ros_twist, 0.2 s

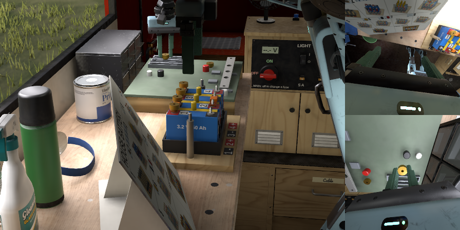R 569 -395 132, 1 0 -100, 96 28 1, 23. L 375 339 345, 0 0 -100, 0 -100 0, 110. Base. Camera 228 1389 669, 16 -91 -39, -99 -17 -2

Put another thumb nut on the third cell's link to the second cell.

right_twist: {linear: {x: -0.099, y: 0.178, z: 0.047}, angular: {x: 0.01, y: 0.02, z: 1.12}}
right_gripper: {position: 0.000}
left_twist: {linear: {x: 0.000, y: 0.000, z: 0.000}, angular: {x: 0.00, y: 0.00, z: 0.00}}
left_gripper: {position: 0.110}
cmd_vel: {linear: {x: 0.000, y: 0.000}, angular: {z: 0.00}}
